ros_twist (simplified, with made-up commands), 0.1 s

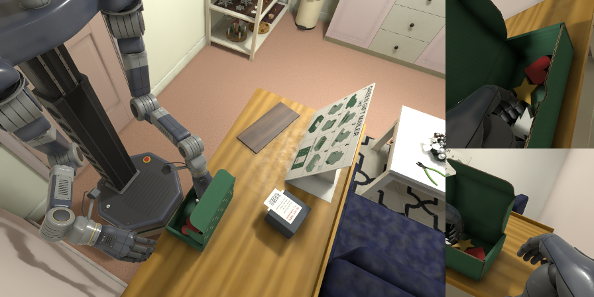R 438 -281 112, 28 35 -89, 95 1 31, 67, tips 15 6 124, 21 88 126, 4 88 125, -12 89 122, -28 90 108. L 513 -44 20, 0 11 -99, -78 62 7, 44, tips 15 -17 124, 21 -77 125, 4 -76 125, -12 -76 122, -28 -79 109. Base. Camera 721 -342 933, -23 49 -84, 88 48 3

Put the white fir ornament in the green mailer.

right_twist: {linear: {x: 0.038, y: 0.013, z: -0.010}, angular: {x: 0.17, y: 0.18, z: 0.00}}
right_gripper: {position: 0.067}
right_thumb: {thumb_x: 0.000, thumb_y: 0.000, thumb_z: 0.000}
right_index: {index_x: 0.000, index_y: 0.000, index_z: 0.000}
right_middle: {middle_x: 0.000, middle_y: 0.000, middle_z: 0.000}
right_ring: {ring_x: 0.000, ring_y: 0.000, ring_z: 0.000}
right_little: {little_x: 0.000, little_y: 0.000, little_z: 0.000}
left_twist: {linear: {x: 0.001, y: -0.010, z: 0.110}, angular: {x: 0.00, y: 0.00, z: 0.00}}
left_gripper: {position: 0.074}
left_thumb: {thumb_x: 0.000, thumb_y: 0.080, thumb_z: 0.000}
left_index: {index_x: 0.000, index_y: -0.110, index_z: -0.010}
left_middle: {middle_x: 0.000, middle_y: -0.080, middle_z: 0.000}
left_ring: {ring_x: 0.002, ring_y: -0.080, ring_z: 0.000}
left_little: {little_x: 0.000, little_y: -0.060, little_z: -0.020}
cmd_vel: {linear: {x: 0.000, y: 0.000}, angular: {z: 0.00}}
